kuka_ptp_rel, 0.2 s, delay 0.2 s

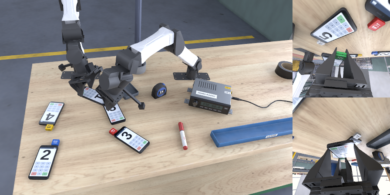R joints 11 -19 127 52 73 -51, 296 -236 94, 27 35 -90, -89 45 -9, 67. L joints 48 50 48 65 60 -64, 372 -126 66, -20 -52 -83, 90 -44 6, 25. Camera 1097 -57 765, -74 8 -66, 6 100 6

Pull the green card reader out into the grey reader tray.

R: PTP_REL {A1 0.00, A2 -0.01, A3 0.00, A4 0.18, A5 0.07, A6 -0.06}
R: GRIP(57.2)
L: PTP_REL {A1 0.00, A2 0.00, A3 0.03, A4 0.21, A5 0.26, A6 0.03}
L: GRIP(15.1)
